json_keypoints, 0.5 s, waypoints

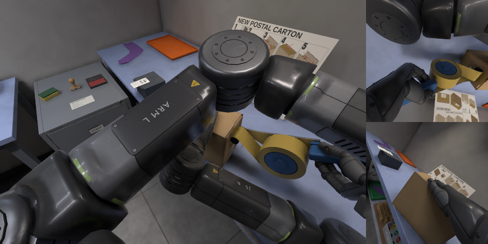R 409 258 888, 43 18 -88, 82 33 47, 29, tips 52 105 74, 27 144 97, 4 153 102, -18 145 97, -40 123 85. L 465 -41 966, 72 65 -25, 10 25 96, 16, tips 15 -29 125, 22 -61 126, 4 -59 125, -13 -52 121, -28 -54 109. Base. Head 37 39. Camera 120 49 1304, 54 47 -70, 60 -80 -7
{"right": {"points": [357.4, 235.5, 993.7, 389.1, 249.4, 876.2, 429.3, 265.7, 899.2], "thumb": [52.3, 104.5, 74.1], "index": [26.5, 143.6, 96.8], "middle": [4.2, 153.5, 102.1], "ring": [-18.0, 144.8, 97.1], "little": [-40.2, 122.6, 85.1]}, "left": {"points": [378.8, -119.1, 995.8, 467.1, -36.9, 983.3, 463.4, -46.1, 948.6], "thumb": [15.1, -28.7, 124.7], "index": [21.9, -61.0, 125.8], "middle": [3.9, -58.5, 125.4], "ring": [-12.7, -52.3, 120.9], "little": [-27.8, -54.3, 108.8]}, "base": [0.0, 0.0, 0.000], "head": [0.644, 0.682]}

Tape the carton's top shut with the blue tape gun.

{"right": {"points": [362.6, 235.9, 982.8, 395.3, 248.8, 866.8, 424.1, 260.4, 881.2], "thumb": [52.5, 103.2, 76.4], "index": [26.6, 137.5, 102.6], "middle": [5.2, 145.5, 110.0], "ring": [-18.0, 139.8, 103.1], "little": [-39.2, 121.7, 86.1]}, "left": {"points": [379.3, -120.6, 1018.8, 466.8, -40.0, 999.9, 464.6, -44.9, 980.1], "thumb": [9.4, -60.8, 110.7], "index": [19.9, -40.0, 117.0], "middle": [4.3, -52.1, 123.4], "ring": [-12.3, -50.4, 120.0], "little": [-27.7, -54.4, 108.8]}, "base": [0.0, 0.1, 0.000], "head": [0.643, 0.682]}
